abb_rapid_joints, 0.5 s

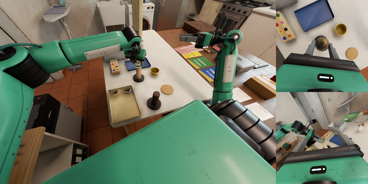R joints 4 47 45 113 -69 75 -18, 481 -486 1102, 71 70 -7, 66 -70 -26, 110. L joints 98 -9 -92 77 -101 68 44, 577 -270 954, 33 -32 -89, -72 -70 -1, 47. Torso joints 537. Camera 120 -37 1319, 53 -27 -80, -46 -89 0
T_ROB_R: MoveAbsJ [4.1,46.9,45.1,113.1,-68.6,75.0,-18.2], vmax, fine, tool0;
T_ROB_R: g_MoveTo 110.0;
T_ROB_L: MoveAbsJ [97.9,-9.0,-92.5,77.1,-100.8,67.8,43.8], vmax, fine, tool0;
T_ROB_L: g_MoveTo 47.0;
Set_torso [537.0];

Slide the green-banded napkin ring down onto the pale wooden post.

T_ROB_L: MoveAbsJ [96.6,-9.9,-93.5,76.0,-101.8,66.7,43.9], vmax, fine, tool0;
T_ROB_L: g_MoveTo 35.7;
